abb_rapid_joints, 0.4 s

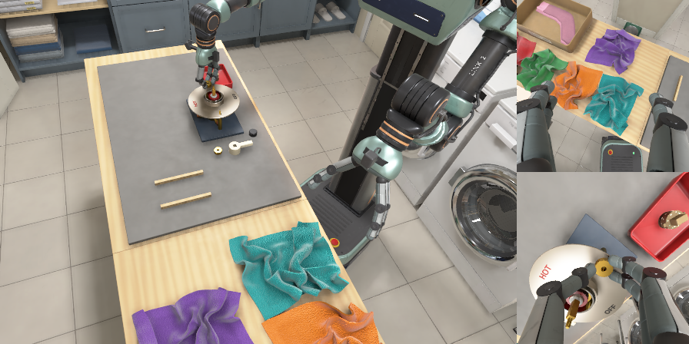R joints -8 46 98 45 -88 168, 386 -458 115, 0 0 -100, -95 -32 0, 15, tips 0 -17 145, 12 15 147, -12 15 146. L joints 24 1 113 0 -102 90, 604 238 349, 58 0 -82, 0 -100 0, 126, tips 0 75 145, 12 -74 147, -12 -74 147. Torso joints 861. Base. Camera 1025 380 933, -47 -41 -78, -72 69 7
T_ROB_R: MoveAbsJ [-8.1,45.8,98.3,44.9,-87.6,167.5], vmax, fine, tool0;
T_ROB_R: g_MoveTo 15.4;
T_ROB_R: Set_thumb [0.0,-17.4,145.2];
T_ROB_R: Set_index [11.5,15.2,146.5];
T_ROB_R: Set_middle [-11.5,15.0,146.2];
T_ROB_L: MoveAbsJ [24.1,0.5,113.1,0.5,-101.7,90.2], vmax, fine, tool0;
T_ROB_L: g_MoveTo 126.1;
T_ROB_L: Set_thumb [0.0,75.1,145.4];
T_ROB_L: Set_index [11.5,-74.1,146.5];
T_ROB_L: Set_middle [-11.5,-74.1,146.5];
Set_torso [861.2];
Set_base [0.0,0.0,0.0];

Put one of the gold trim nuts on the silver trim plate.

T_ROB_R: MoveAbsJ [-8.6,46.6,98.7,45.7,-87.2,134.1], vmax, fine, tool0;
T_ROB_R: g_MoveTo 26.6;
T_ROB_R: Set_thumb [0.0,-23.7,145.4];
T_ROB_R: Set_index [11.5,22.5,146.7];
T_ROB_R: Set_middle [-11.5,22.9,146.4];
T_ROB_L: MoveAbsJ [24.1,0.4,113.0,0.4,-101.6,90.1], vmax, fine, tool0;
